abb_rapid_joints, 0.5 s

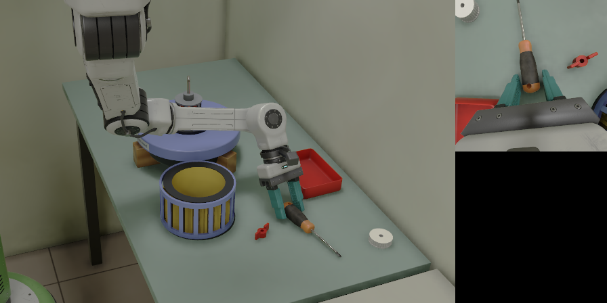R joints -117 38 91 77 -69 -74 -97, 629 299 19, 37 -33 -87, -66 -75 0, 45. Torso joints 513. Base. Camera 760 -981 998, -18 82 -54, 97 24 3
MoveAbsJ [-117.3,38.0,91.4,77.4,-69.2,-73.5,-97.0], vmax, fine, tool0;
g_MoveTo 45.2;
Set_torso [513.0];
Set_base [0.0,0.0,0.0];

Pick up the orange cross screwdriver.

g_MoveTo 20.2;
Set_base [0.3,0.0,0.0];
